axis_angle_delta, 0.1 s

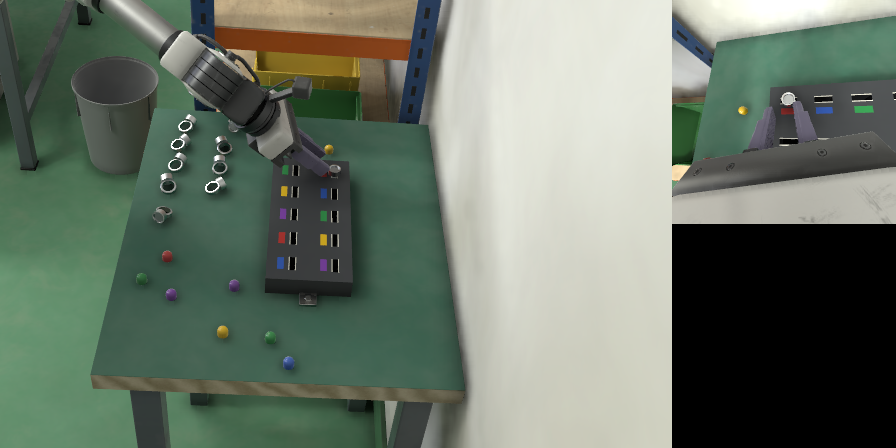R 841 70 852, 71 -2 -71, -3 -100 -1, 26. Camera 577 -927 1701, 21 69 -69, 97 -22 8

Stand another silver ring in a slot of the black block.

position: -3.7 1.6 0.2; rotation: -0.07 0.77 0.63 16.6
